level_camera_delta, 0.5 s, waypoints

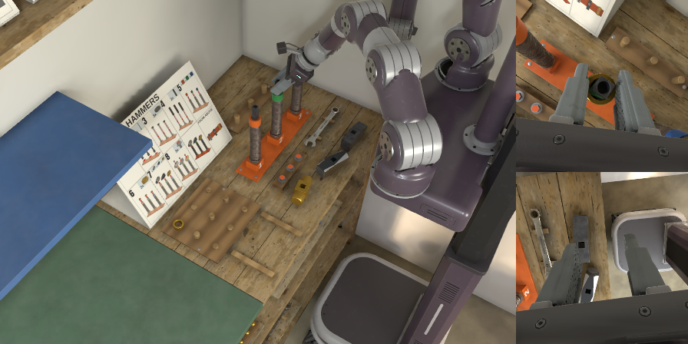R 400 1196 1292, 8 99 14, 89 -1 -46, 46. L 65 1203 1271, -59 81 7, 12 0 99, 29. Base. Camera 1452, 1 79 62, 100 -1 0

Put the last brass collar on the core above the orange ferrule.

R500500500 L506502499501500500512 B500500500
